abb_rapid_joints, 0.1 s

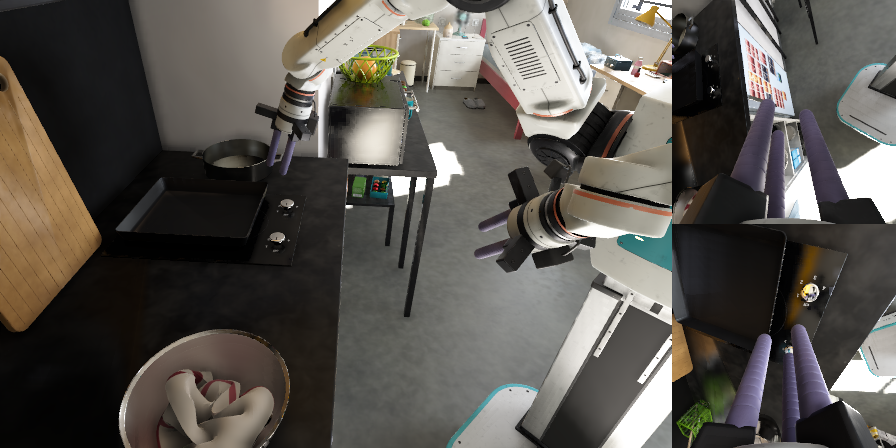R joints 140 9 -71 107 73 -56 -12, 371 -726 151, 20 -20 -96, -95 -27 -14, 30. L joints 141 5 58 116 21 -34 83, 321 -225 191, -31 -60 -74, -67 68 -28, 36. Torso joints 772. Camera 856 -11 570, -56 -60 -56, -74 67 3
T_ROB_R: MoveAbsJ [139.8,9.3,-70.8,106.5,73.5,-55.9,-12.1], vmax, fine, tool0;
T_ROB_R: g_MoveTo 30.0;
T_ROB_L: MoveAbsJ [141.4,4.6,58.0,116.3,20.7,-33.6,82.6], vmax, fine, tool0;
T_ROB_L: g_MoveTo 35.9;
Set_torso [771.9];

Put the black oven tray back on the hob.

Stop;
